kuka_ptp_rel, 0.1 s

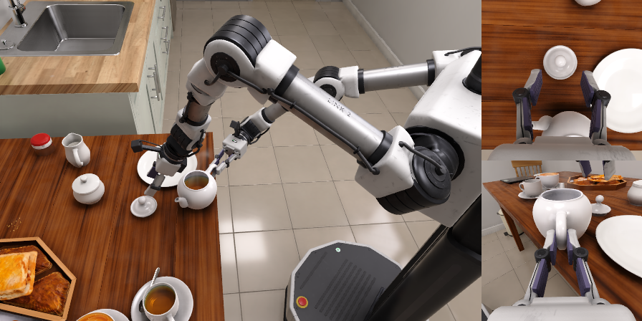R joints 75 -22 36 95 -73 39, 576 213 811, -12 99 -8, 99 13 0, 13. L joints 121 14 98 74 24 132, 639 417 868, 38 37 -85, 70 -71 0, 55. Torso joints 657. Camera 77 753 1610, 41 -56 -72, -77 -63 4

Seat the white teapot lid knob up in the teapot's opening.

R: PTP_REL {A1 0.05, A2 0.00, A3 0.10, A4 0.04, A5 -0.02, A6 -0.06}
R: GRIP(0.0)
L: PTP_REL {A1 -0.87, A2 0.42, A3 -1.05, A4 -0.13, A5 -0.52, A6 -0.62}
